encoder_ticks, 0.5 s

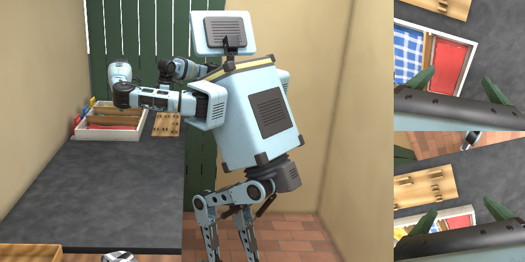R joints 123 -10 -77 79 88 -97 41, 439 153 981, 5 10 -99, -74 68 3, 110. L joints 125 45 -81 84 -88 102 -93, 577 302 982, 0 0 -100, -74 67 0, 110. Torso joints 367. Base. Camera -978 1367 1569, 64 -67 -36, -71 -70 3
3444,1936,1171,2943,3046,944,2515,110,3467,2565,1123,3004,1049,3210,988,110,367,0,0,2048

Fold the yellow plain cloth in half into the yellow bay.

3443,1937,1171,2940,3046,945,2511,110,3466,2561,1121,2998,1048,3210,985,110,367,-128,10,2085
